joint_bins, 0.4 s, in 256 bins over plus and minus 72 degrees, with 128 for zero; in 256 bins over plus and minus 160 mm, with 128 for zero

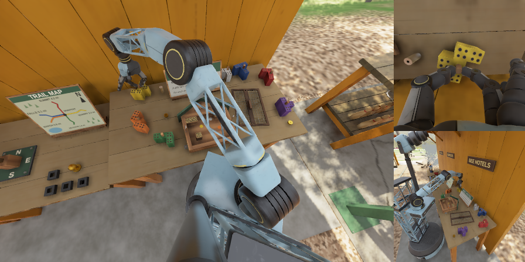R joints -53 61 25 52 -21 70 -48, 464 808 99, -2 4 -100, -50 87 4, 9, tips 0 -19 174, 30 115 165, 0 13 176, -30 115 165. Torso joints 451. Base. Camera -3 225 759, 39 14 -91, 34 -94 0

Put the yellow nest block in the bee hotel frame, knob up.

128 125 129 125 129 133 128 0 128 129 128 128 122 132 128 127 128 128 122 132 128 128 128 128
